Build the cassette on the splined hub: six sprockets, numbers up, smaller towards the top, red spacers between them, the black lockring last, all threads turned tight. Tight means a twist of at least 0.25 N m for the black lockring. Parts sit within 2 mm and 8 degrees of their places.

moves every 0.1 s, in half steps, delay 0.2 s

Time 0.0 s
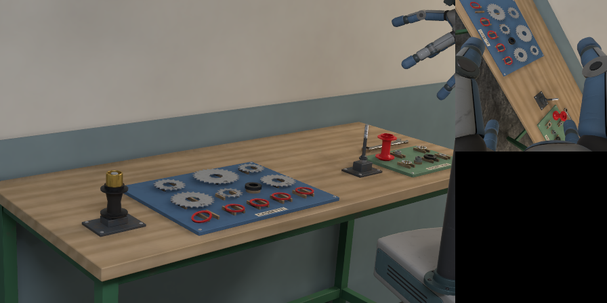C517 R611564660433563539550500587160t500407658i593500658m500593658r407500658e674538575

hold
B501500503
B504500512
B508500524
B512500535
R498500500 B515501545
B518501554
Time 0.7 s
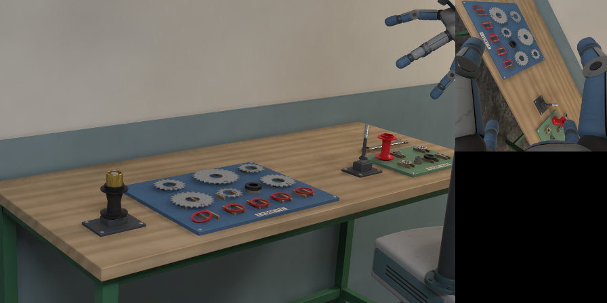C517 R606563661431563536546500589160t500407658i593500658m500593658r407500658e673538578

B520501561
R498500500 B522501566
B524502572
B526502575
B526502575
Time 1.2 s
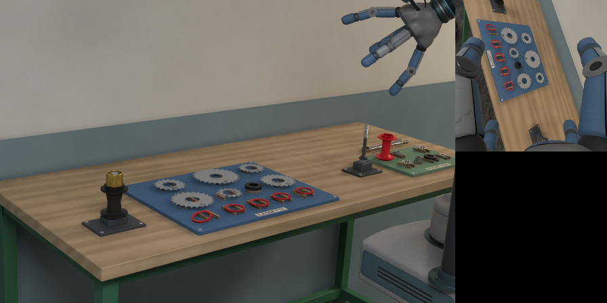C517 R582563661425563519524500597160t500407658i593500658m500593658r407500658e666539595

B525502574
B525502572
B524502568
B521502562
B518501554
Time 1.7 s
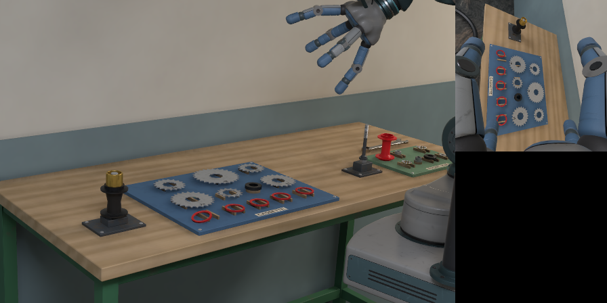C517 R551563654422563496495500600160t500407658i593500658m500593658r407500658e652539615

B516501545
B513501537
B509501527
R502500500 B505501515
R502500502
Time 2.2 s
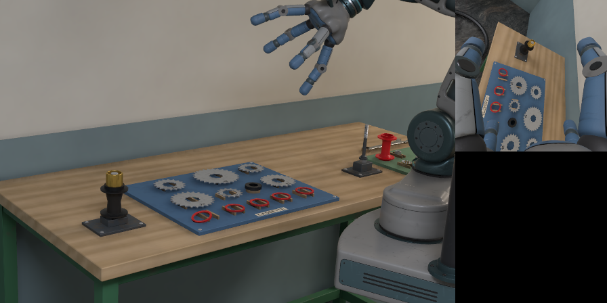C517 R533564645424563482477500597160t500407658i593500658m500593658r407500658e638539626

hold
hold
hold
R495510507503498495500t500502500i498500500m500498500r502500500 B500500500
R490522519504496489500t500512500i488500500m500488500r512500500
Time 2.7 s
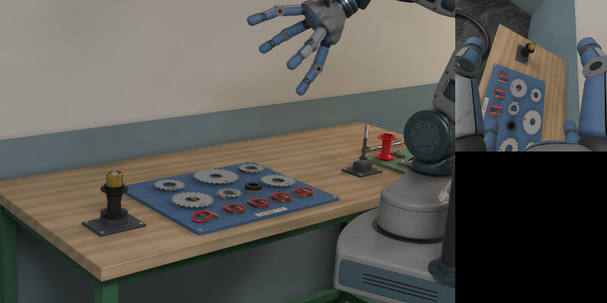C517 R532564644425563481475499597160t500407658i593500658m500593658r407500658e636539627

R480538533507496482500
R475550544508494480500t500511499i489500499m500489499r511500499
R470560553510494478500t500511499i490500499m500490499r510500499
R466570564510494478500t500512500i489500500m500489500r511500500
R461572569510496478500t500513500i488500500m500488500r512500500
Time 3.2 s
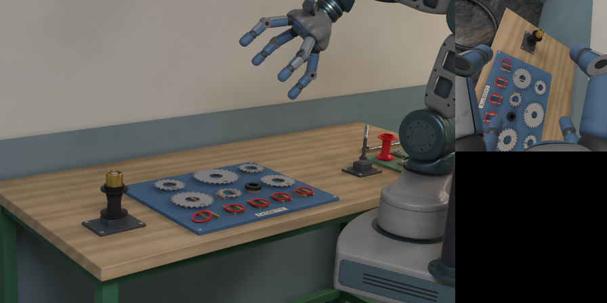C517 R528573652434573481471498596140t500421657i580500658m500580658r420500658e629537633

R462570571510496478500t500513500i488500500m500488500r512500500
R460568572510494480500t500505500i488500500m500488500r512500500
R460566572510494480500t500505500i495500500m500495500r505500500
R460566572510496478500t500503500i495500500m500495500r505500500
R460566572510496478500t500506500i494500500m500494500r506500500
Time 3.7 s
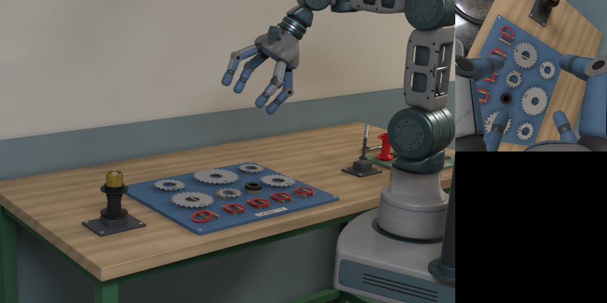C517 R519592671452586484464497593107t500437657i563500658m500563658r437500658e611535646

R460568572510496480500t500515498i477500497m500477497r523500497
R462570571510496480500t500505500i492500500m500492500r508500500
R463574567512494479500t500496500i504500500m500504500r496500500
R464578561512494479500e426532538
R471580549512496479500
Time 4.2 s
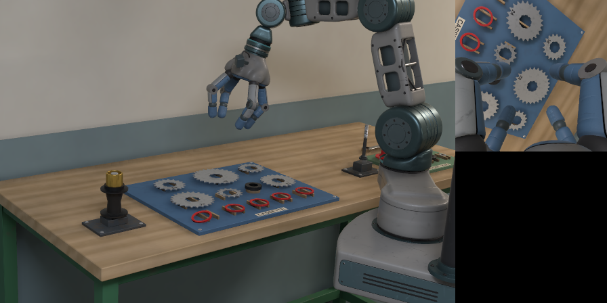C517 R509611690471595489459498591082t500448657i549500657m500549657r451500657e589538660

R479578537512496479500i504500500m500504500r496500500
R484570522512494479500
R488558511510494480500
R495540503508496482500
R498526500509496486500
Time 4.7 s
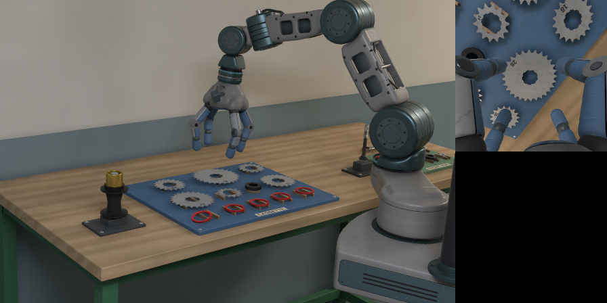C517 R504632700492600496453500588099t500441657i559500657m500559657r441500657e571547668

R498512498507498492500
hold
hold
hold
R500504502
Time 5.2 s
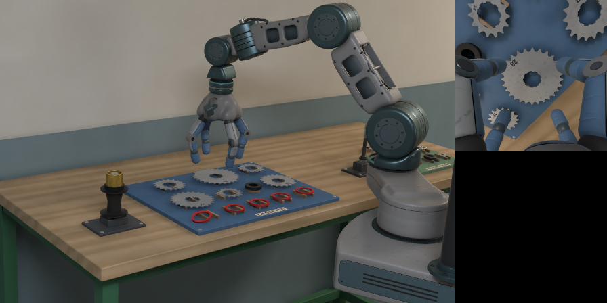C517 R503637700500600500451500587099t500441657i559500657m500559657r441500657e563549667

R500508502
R500510502
R498510502
R498510502
R498510502
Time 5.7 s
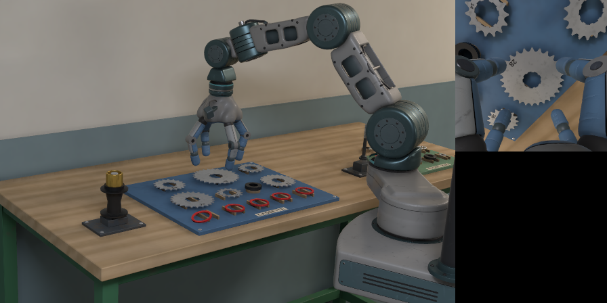C517 R503638701500600500451500587099t500441657i559500657m500559657r441500657e563550667

R500510502
R500512502
R500512502
R500510500
R500510500
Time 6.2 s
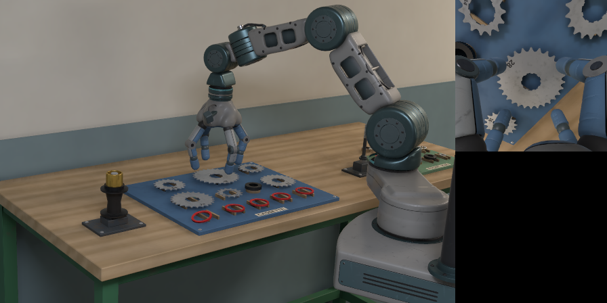C517 R503641701500600500451500587099t500441657i559500657m500559657r441500657e562551668

R500512500
R500512500
R500510500
R500510500
R500510500
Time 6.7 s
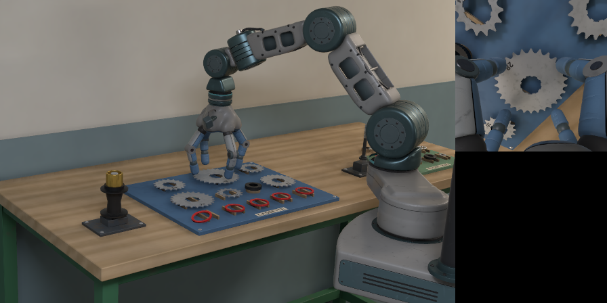C517 R503644701500600500451500587099t500441657i559500657m500559657r441500657e561552668

R500512500
R500510500
R500508500
R500506500
R500500500
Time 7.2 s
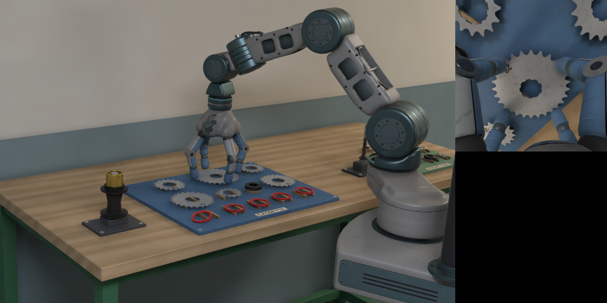C517 R503647701500600500451500587099t500441657i559500657m500559657r441500657e560552669

Rt500499501
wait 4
Rt500502500i498500500m500497500r503500500
Rt500505500i495500500m500495500r505500500
hold
Rt500505500i495500500m500495500r505500500
Rt500505500i495500500m500495500r505500500
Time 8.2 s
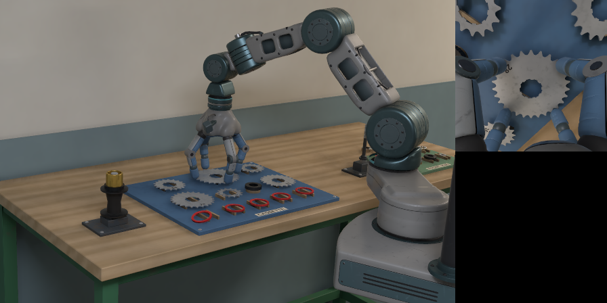C517 R503647701500600500451500587096t500442658i558500657m500558657r442500657e560552669

Rt500505500i499500500m500495500r505500500
Rt500500499m500499500r505500500
Rt500503500i495500500m500495500
Rt500507499i490500499m500490499r510500499
Rt500509499i487500498m500488498r512500498
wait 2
R497488496
R492474491
R480458474500498500500
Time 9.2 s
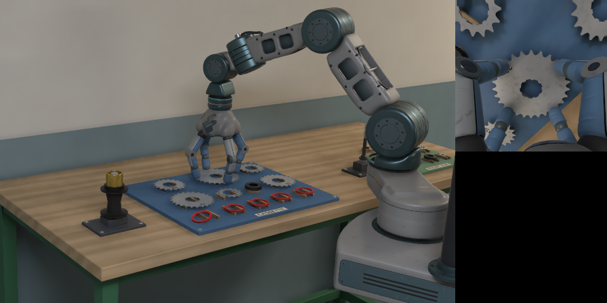C517 R503647701500600500451500587090t500445658i555500657m500554657r447500658e560552669

R468448456
R456446436500496500500
R449448423500496500500
R445452415500496500500
R443456414500496500500
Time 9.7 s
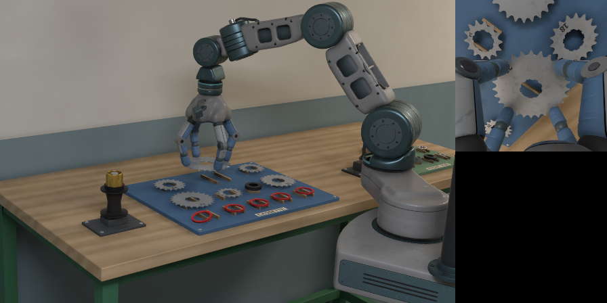C517 R495635690500600500449500586090t500445658i555500657m500554657r447500658e559549663

R441462414500494500500
R441466412500494500500
R440470410e458512466
R440472410498496500500e454512467
R441474412498494500500e451510463
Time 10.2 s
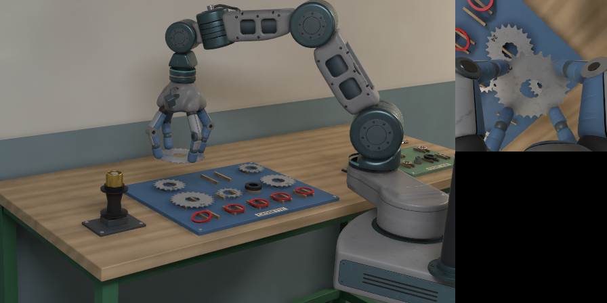C517 R480624667500600500446500584090t500445658i555500657m500554657r447500658e550547653

R438478411500494500500e444512457
R438482409500496500500e443516455
R440486410500496500500e443520453
R443490414500496500500
R446496419500496502500
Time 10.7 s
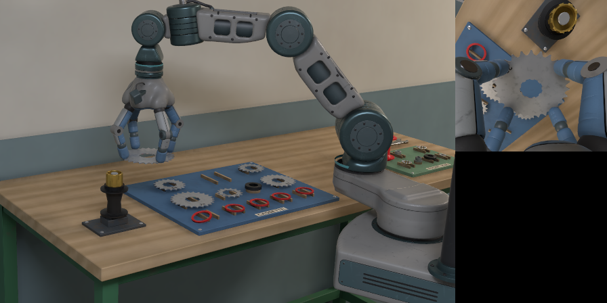C517 R463618643501600500443500582090t500445658i555500657m500554657r447500658e536551642

R455502434500494502500
R467506450
R477510468500496500500
R488512482
R496510493
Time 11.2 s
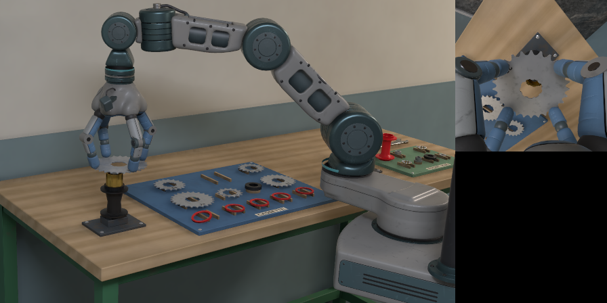C517 R451618625500600500439500580090t500445658i555500657m500554657r447500658e523556631

R500502498
hold
hold
R500500502
R500502500
R500506498
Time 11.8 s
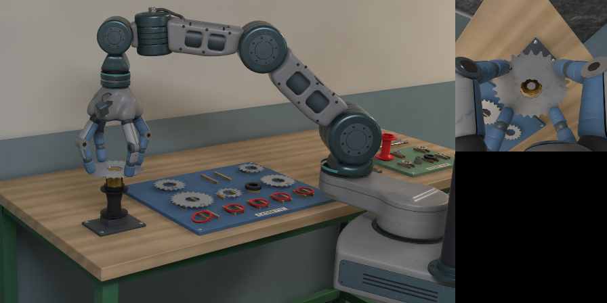C517 R450620624500600500439500579090t500445658i555500657m500554657r447500658e522558629

R500508498
R500510500
R500510502
R500510502
R500508500
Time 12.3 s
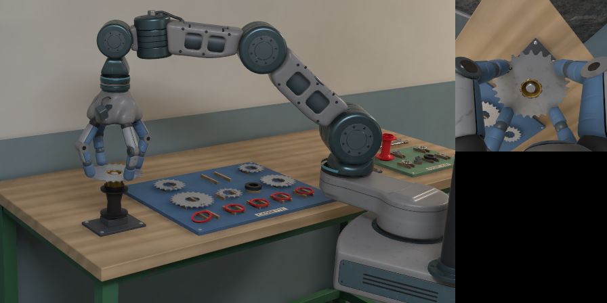C517 R450622623500600500439500579090t500445658i555500657m500554657r447500658e521558629

R500508500
R500510500
R500510500
R500510500
R500508500
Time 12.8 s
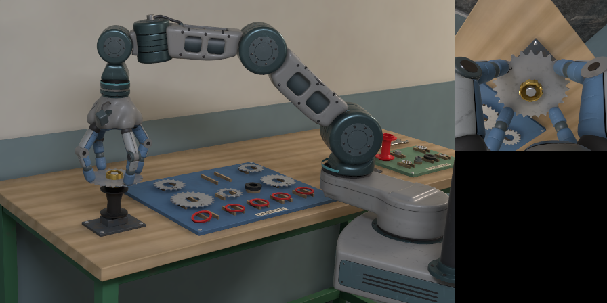C517 R450625623500600500439500579090t500445658i555500657m500554657r447500658e521558629

R500508502
R500508502
R500510500
R500508500
hold
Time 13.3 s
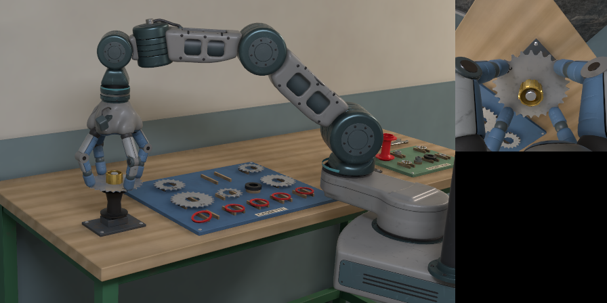C517 R450627623500600500439500579090t500445658i555500657m500554657r447500658e521559630

hold
Rt500507499i489500499m500489499r511500499
R500498500t500503500i495500500m500496500r504500500
R500496500500498500500t500498500i502500500m500503500r497500500
R500492500t500496500i504500500m500506500r494500500
R500478502t500495500i505500500m500507500r493500500
R502466502t500506500i494500500m500493500r507500500
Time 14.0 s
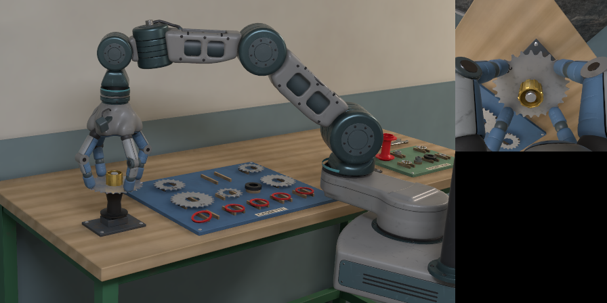C517 R450628623500600500438500579091t500444658i555500657m500554658r446500658e521559630

R517450503502500498500t500512500i488500500m500488500r512500500
R537442502503500495500t500512500
R570454504507500492500t500512500i488500500m500488500r513500500
R595476505509500492500t500512500i488500500m500488500r513500500
R608498506509500492500t500513500i488500500m500487500r513500500
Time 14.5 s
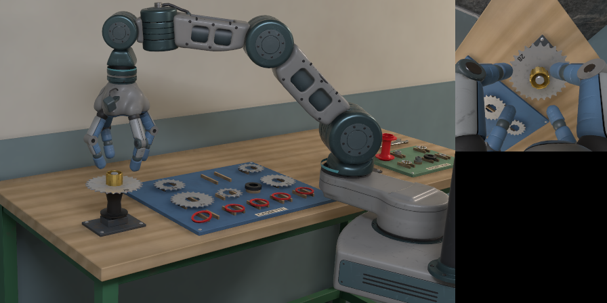C517 R455616624502600501438500579075t500453658i548500658m500547658r453500658e524555629

R610516510508500490500t500513500i488500500m500487500r513500500
R602538509508500488500t500506500i488500500m500489500r506500500
R590556508510500488500t500506500i495500500m500494500r506500500
R570572510508500490500i495500500m500496500r504500500
R550576512508500490500t500505498i496500498m500495498r506500498
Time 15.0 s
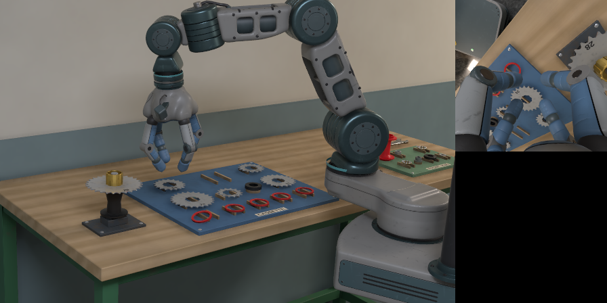C517 R482620626510599509438499578040t500470658i530500658m500530658r469500658e544543630

R531570512508502490500t500501500i499500500m500499500r502500500
R518558508506500491500i499500500
R511540506505500493500
R507526505505500495500
R503512504
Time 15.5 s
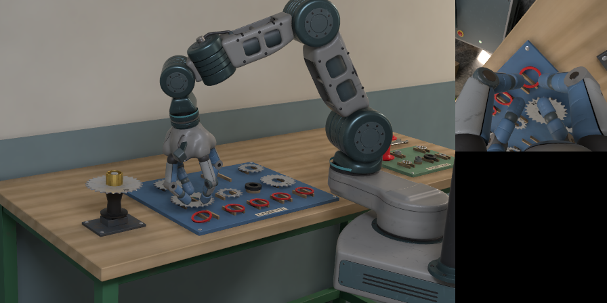C517 R493637629518597516438499578034t500473658i527500657m500527658r473500658e545543630

hold
hold
hold
R502514500502500500500
R504526501
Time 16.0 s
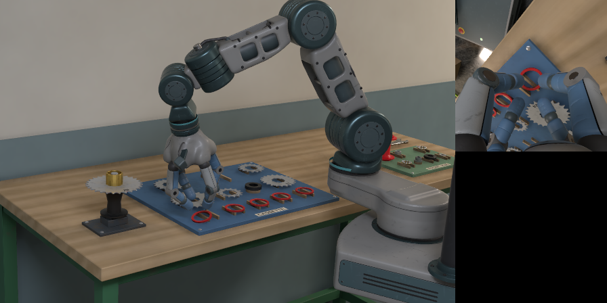C517 R494640630520596518438498578035t500473658i527500657m500527658r473500658e543544629

R505530503502500500500e492514502
R505526505502500500500
R505520505504500499500
R503514504
hold
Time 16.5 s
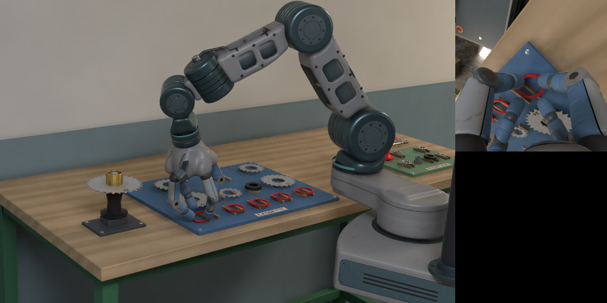C517 R495646630521596520438497578035t500473658i527500657m500527658r473500658e542547629

hold
hold
Rt500506500i496500501m500494500r506500500
hold
Rt500506500i496500501m500494500r506500500
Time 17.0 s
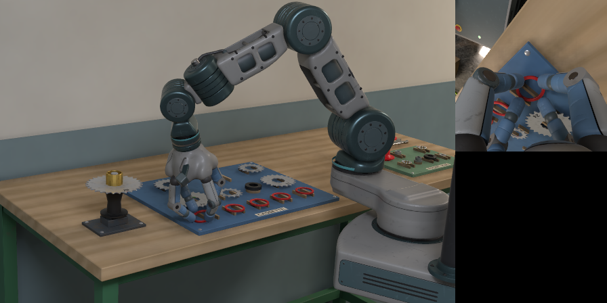C517 R495647631521596521438496578035t500473658i526500657m500527658r473500658e541547628

R500502500i494500500m500494500r506500500
Rt500501499i494500499m500494499r501500499
Rt500503499i498500499m500497499r503500499
Rt500506497i493500496m500493496r508500496
Rt500510496i489500494m500489494r514500494
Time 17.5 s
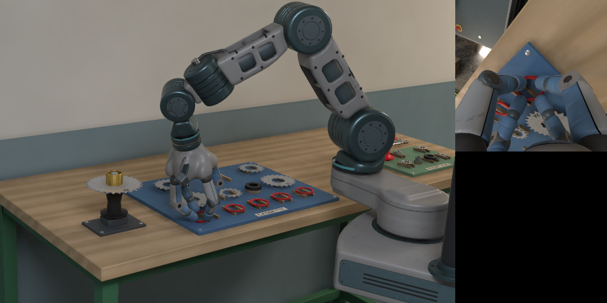C517 R495647631521596521438497578024t500477658i521500658m500521659r477500659e541547628

Rt500510496i488500494m500487494r514500494
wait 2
R496490499
R493474495
R484452491498500502500
R473436487497500505500
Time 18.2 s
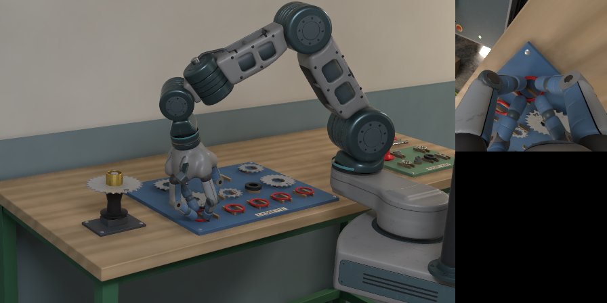C517 R495645630521596521438497578024t500478658i521500658m500521658r478500659e541547628

R458426486493500508500
R444422487491500508500
R430426490491500508500
R420436490491500508500
R412450490491500508500
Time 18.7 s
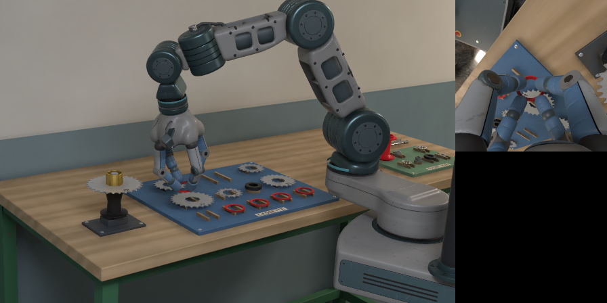C517 R484627627515598515438497579024t500478658i521500658m500521658r478500659e542544627

R408460489492500510500
R408474489492500510500
R412486490492500510500
R425502493492500510500
R442512496492498510500
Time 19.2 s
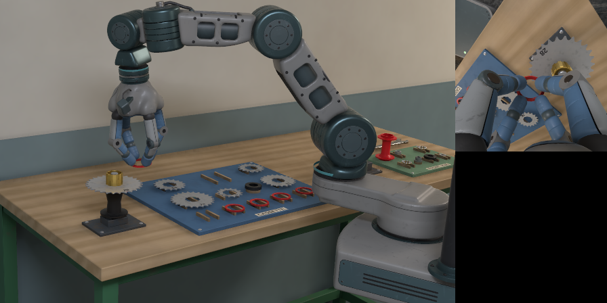C517 R460616624507600506438499579024t500478658i521500658m500521658r478500659e527549620

R467516499494500509500
R485518499493500508500
R495512497
hold
hold
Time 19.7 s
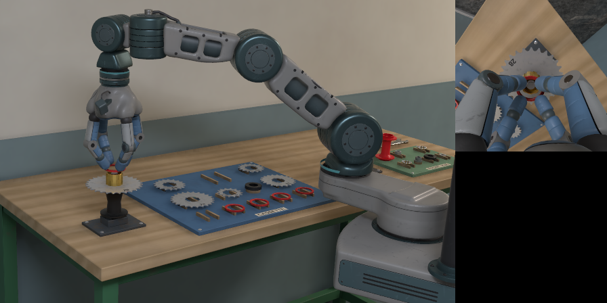C517 R450619623501600500438500579024t500478658i521500658m500521658r478500659e519561624

hold
hold
hold
hold
hold
hold
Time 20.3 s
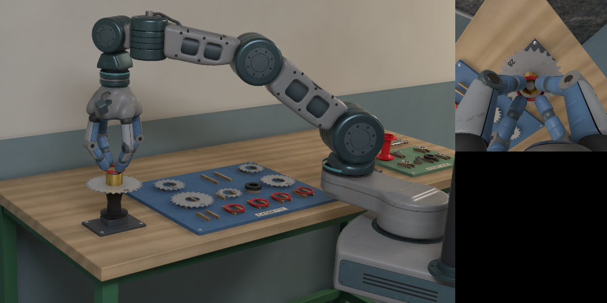C517 R449619623500600500438500579024t500478658i521500658m500521658r478500659e519563625

R500502500
R500506500
R500508500
R500508502
R500508502
R500510500
R500508500
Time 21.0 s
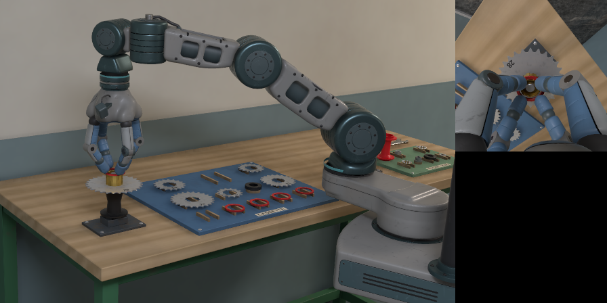C517 R449621623500600500438500579024t500478658i521500658m500521658r478500659e519565625

R500504500
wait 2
Rt500506497i492500496m500491496r510500495
R500500500t500492499i507500499m500507499r495500498
Rt500478500i525500500m500525500r477500499
Rt500472500i531500500m500531500r470500500
R500498500t500478500
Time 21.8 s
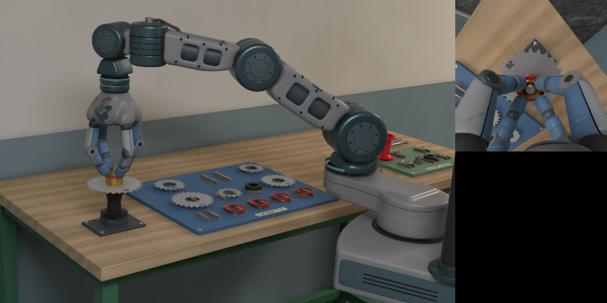C517 R449622623500600500438500579025t500477657i521500657m500521658r477500658e519566626

hold
hold
hold
hold
R500496500
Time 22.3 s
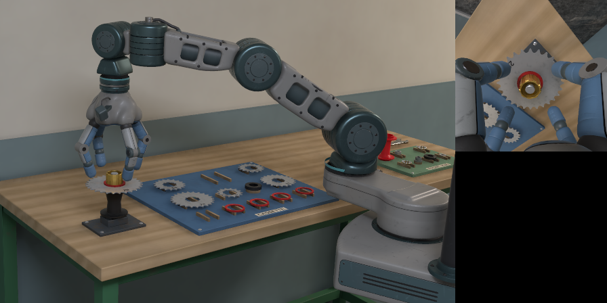C517 R449622623500600500438500579085t500448658i552500657m500552658r448500658e519566625

R502488502
R508478507
R523474520
R545476540
R567486555
R577498566
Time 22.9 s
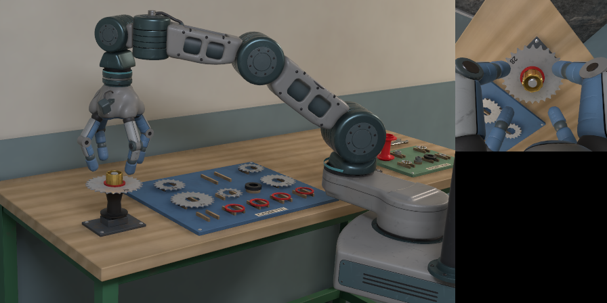C517 R451618625500600500438500579085t500448658i552500657m500552658r448500658e521562627

R581510567
R581518567
R579526565
R577536566
R570548559
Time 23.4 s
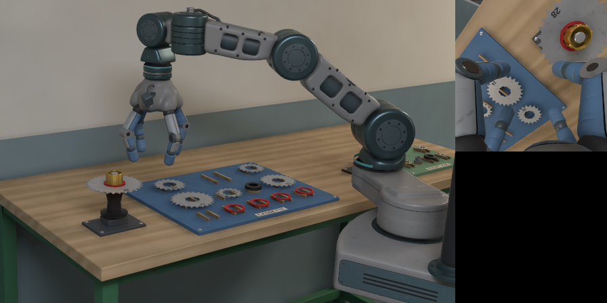C517 R471619641500600500438500579085t500448658i552500657m500552658r448500658e540563639

R559558549500502498500
R542562536
R525558523
R513548512
R505534505
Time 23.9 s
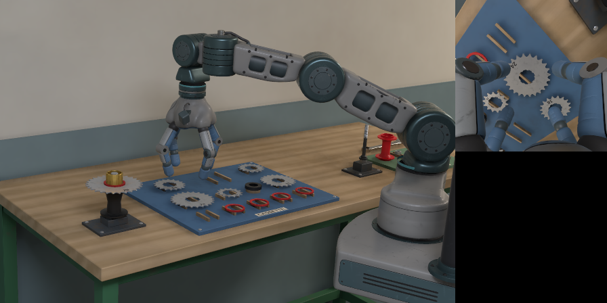C517 R488632655500600500439500579085t500448658i552500657m500552658r448500658e555576643

R502520502
hold
hold
hold
hold
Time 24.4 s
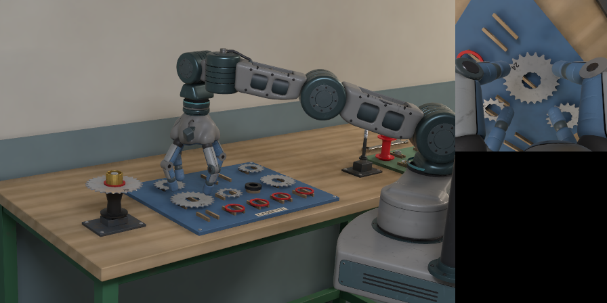C517 R490640657500600500439500579085t500448658i552500657m500552658r448500658e556583643

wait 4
R500512500
R500524500
R500530500
R500526500
R500520500
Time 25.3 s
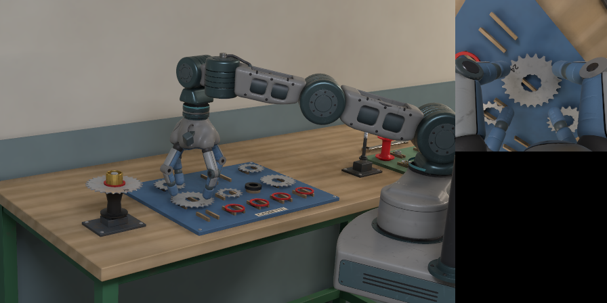C517 R490643657501600500439500579085t500448658i552500657m500552658r448500658e556586643

R500514500
hold
hold
hold
Rt500505500i495500500m500495500r505500500
